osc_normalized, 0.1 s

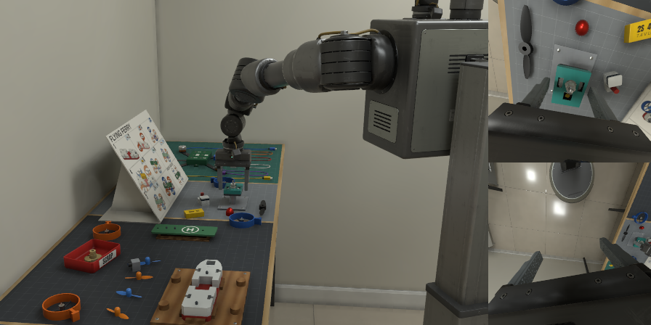R 369 -116 475, 0 0 -100, 0 100 0, 110. L 655 346 61, 1 0 -100, 36 93 0, 73. Camera -937 757 619, 92 -26 -28, -27 -96 0

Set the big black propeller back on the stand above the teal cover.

[0.000, 0.000, 0.000, 0.000, 0.000, 0.000, -1.00, -0.002, -0.001, 0.025, 0.000, 0.000, 0.000, -0.34]
